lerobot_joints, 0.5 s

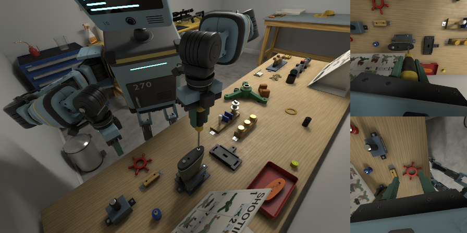R joints 108 42 -75 109 92 -103 132, 458 -189 182, 0 0 -100, -90 -43 0, 52. L joints 139 18 -104 74 -63 93 66, 543 97 296, 0 -1 -100, -22 98 -1, 29. Torso joints 451. Base. Camera 874 -31 619, -75 13 -65, 25 96 -9
{"right_j1.pos": 108.1, "right_j2.pos": 42.0, "right_j3.pos": -75.1, "right_j4.pos": 109.4, "right_j5.pos": 92.2, "right_j6.pos": -103.1, "right_j7.pos": 131.8, "right_grip.pos": 47, "left_j1.pos": 139.1, "left_j2.pos": 18.1, "left_j3.pos": -103.7, "left_j4.pos": 73.9, "left_j5.pos": -63.0, "left_j6.pos": 93.1, "left_j7.pos": 66.1, "left_grip.pos": 26, "t1.pos": 450.5, "forward.pos": 0.0, "left.pos": 0.0, "turn_left.pos": 0.0}

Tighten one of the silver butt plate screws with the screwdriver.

{"right_j1.pos": 108.4, "right_j2.pos": 41.9, "right_j3.pos": -74.9, "right_j4.pos": 109.4, "right_j5.pos": 92.4, "right_j6.pos": -103.3, "right_j7.pos": 131.9, "right_grip.pos": 48, "left_j1.pos": 135.0, "left_j2.pos": 18.9, "left_j3.pos": -96.5, "left_j4.pos": 74.2, "left_j5.pos": -68.9, "left_j6.pos": 97.2, "left_j7.pos": 2.0, "left_grip.pos": 0, "t1.pos": 449.2, "forward.pos": 0.0, "left.pos": -0.1, "turn_left.pos": 0.0}
